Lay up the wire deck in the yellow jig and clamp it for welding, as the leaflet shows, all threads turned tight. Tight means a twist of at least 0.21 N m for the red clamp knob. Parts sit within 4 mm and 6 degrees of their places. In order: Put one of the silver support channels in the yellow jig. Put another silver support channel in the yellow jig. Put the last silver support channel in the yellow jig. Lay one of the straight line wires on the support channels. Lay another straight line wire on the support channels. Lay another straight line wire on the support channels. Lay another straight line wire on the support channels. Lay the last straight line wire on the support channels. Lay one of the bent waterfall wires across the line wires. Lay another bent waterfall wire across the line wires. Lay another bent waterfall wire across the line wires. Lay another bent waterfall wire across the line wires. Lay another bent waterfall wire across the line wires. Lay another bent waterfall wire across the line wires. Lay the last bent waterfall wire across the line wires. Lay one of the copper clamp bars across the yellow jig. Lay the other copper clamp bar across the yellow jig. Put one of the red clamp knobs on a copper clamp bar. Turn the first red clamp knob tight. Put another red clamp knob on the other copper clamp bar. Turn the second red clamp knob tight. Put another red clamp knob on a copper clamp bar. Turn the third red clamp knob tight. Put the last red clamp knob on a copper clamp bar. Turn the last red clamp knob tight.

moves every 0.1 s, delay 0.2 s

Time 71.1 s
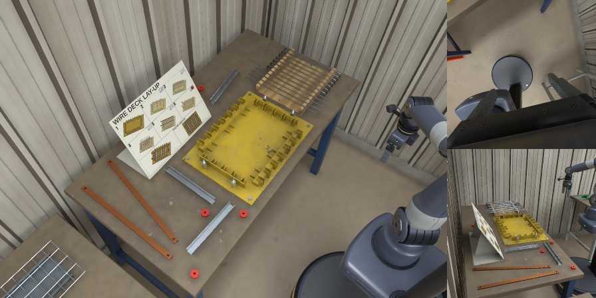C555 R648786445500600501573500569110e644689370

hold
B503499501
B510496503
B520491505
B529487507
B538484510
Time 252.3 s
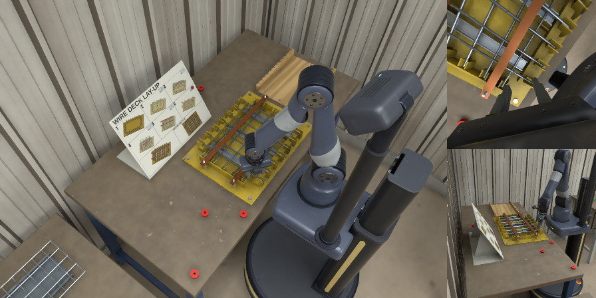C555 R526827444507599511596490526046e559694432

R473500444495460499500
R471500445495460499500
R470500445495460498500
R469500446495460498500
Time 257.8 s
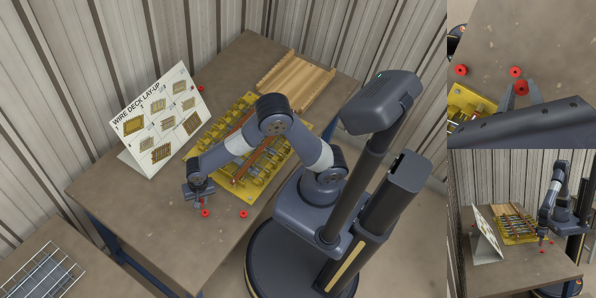C555 R474828420499600500406499466029e531708424

R503493564501475500500
R503493559501479500500
R503495551501484500500
R503497538501490500500
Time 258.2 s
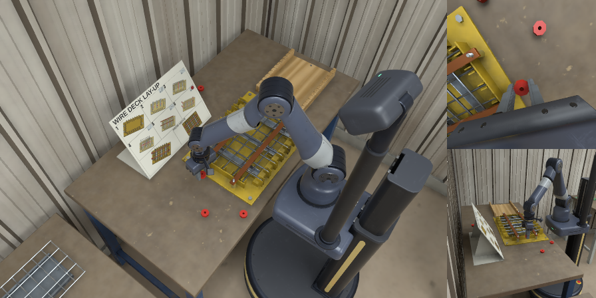C555 R475825448499600500428499431029e534707437

R502502523500495500500
R501506511500497500500
hold
R501501501
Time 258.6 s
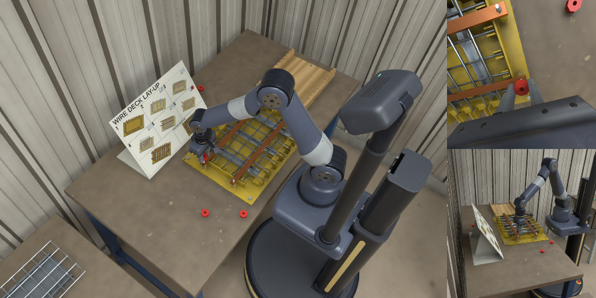C555 R477824465499600500441499419029e534708445

hold
hold
hold
hold
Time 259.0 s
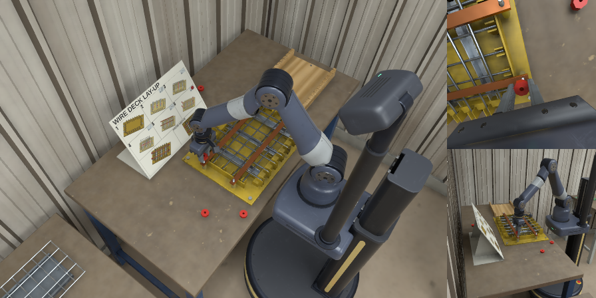C555 R477825467499600500442500419029e534708446

R501499499
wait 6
R501502499
R500505498
R500507498
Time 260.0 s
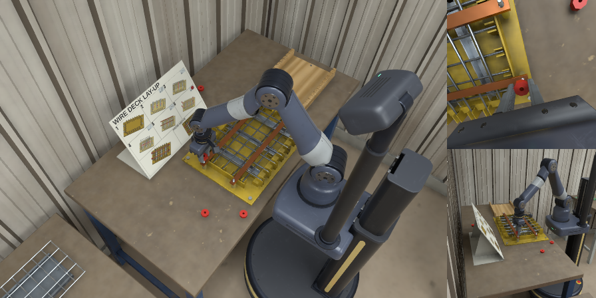C555 R477825466499600500442500419029e534708446

R501508499
R501507500500500501500
R501506500
R501503500
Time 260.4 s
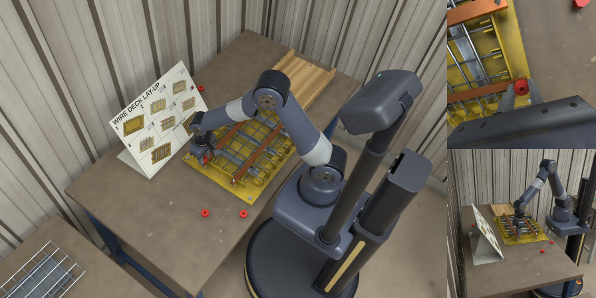C555 R476829466499600500442500419029e532710446

hold
hold
R501501499500518500500
R501501499500538500500
R501501499500549500500
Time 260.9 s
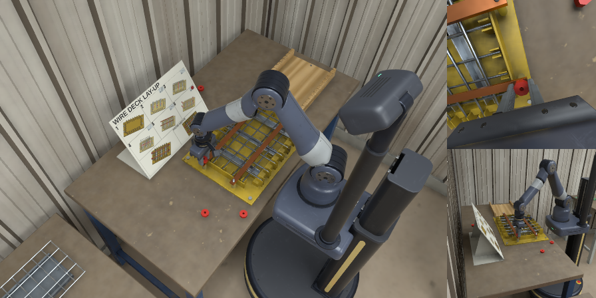C555 R476830466499600500442500419029e531710446

R501501499500554500500
R501501499500555500500
R501501499499557500500
R501501499499557500500
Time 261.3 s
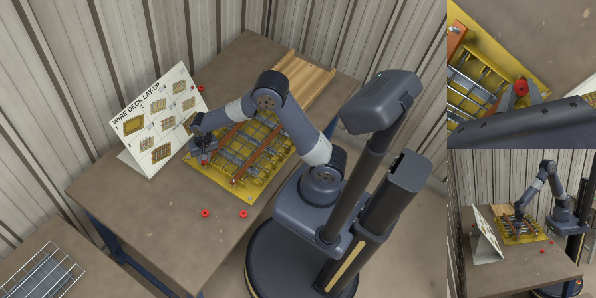C555 R476830466499600500404499472029e531710446

R501501499500556500500
R501501499500556500500
R501501499499556500500
R501501499500556500500
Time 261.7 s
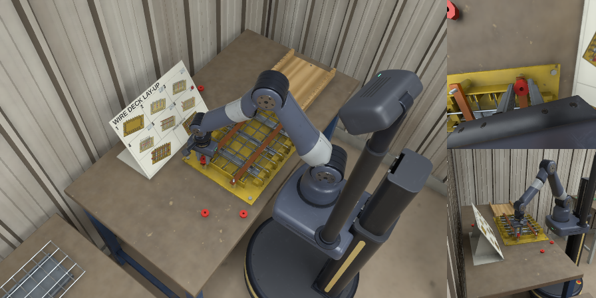C555 R476830466499600500416499554029e531710446

R501501499500557500500
R501501499500556500500
R501501499500556500500
R501501499500557500500
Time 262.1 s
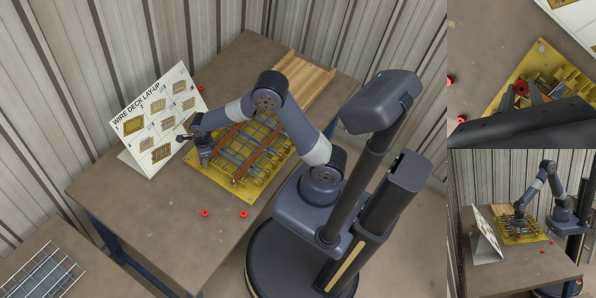C555 R476830466499600500484500599029e531711446

R501501500500557500500
R501501499500556500500
R501501499500555500500
R501501499500557500500
